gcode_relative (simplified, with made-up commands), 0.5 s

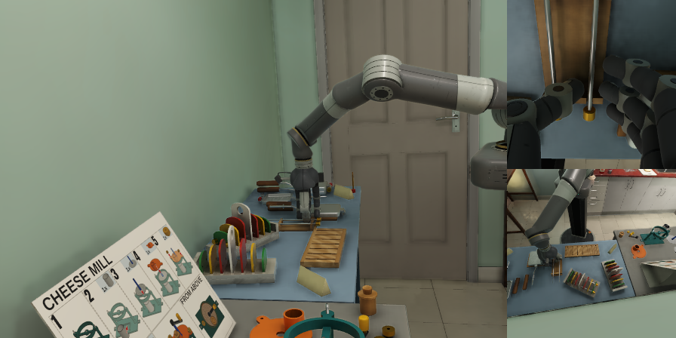R 701 67 877, 1 -3 -100, 37 -93 3, 16, tips 0 -21 176, 30 21 178, 0 19 178, -30 30 179. Base. Camera -89 1503 1395, 56 -80 -20, -83 -56 -8

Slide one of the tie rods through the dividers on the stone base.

G91 G1 X-0.4 Y-0.2 Z-4.8 A0.0 B0.0 C0.0 S11.8
M100 (thumb) 0.0 3.9 0.0
M100 (middle) 0.0 -4.9 -1.0
